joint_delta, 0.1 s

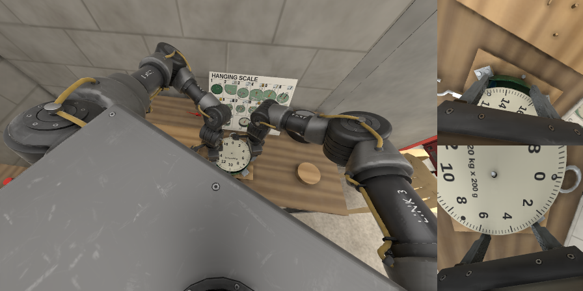R joints 76 -17 -116 66 -66 -5 43, 449 79 48, 1 -2 -100, 75 66 -1, 80. L joints 71 31 -117 123 -67 -33 130, 324 221 44, -1 1 -100, 75 66 0, 81. Torso joints 898. Base. Head 34 63. Camera 102 36 725, 37 26 -89, 56 -83 0

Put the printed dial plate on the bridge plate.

R495498501495505501501499 L497501503495508497491499 B500500500 E500500
